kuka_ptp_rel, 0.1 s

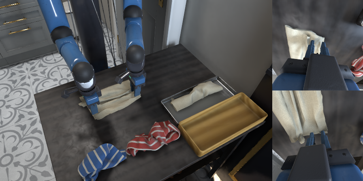R joints -1 18 86 0 -104 -89, 542 -211 48, 0 0 -100, 100 0 0, 23. L joints -25 24 75 0 -100 115, 532 2 39, -1 0 -100, 100 -1 -1, 23. Torso joints 650. Base. Camera 1106 -290 790, -58 30 -76, 46 89 -1

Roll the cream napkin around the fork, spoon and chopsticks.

R: PTP_REL {A1 -0.12, A2 0.88, A3 -2.01, A4 0.00, A5 1.13, A6 0.12}
L: PTP_REL {A1 0.06, A2 0.15, A3 -0.28, A4 0.00, A5 0.13, A6 -0.06}
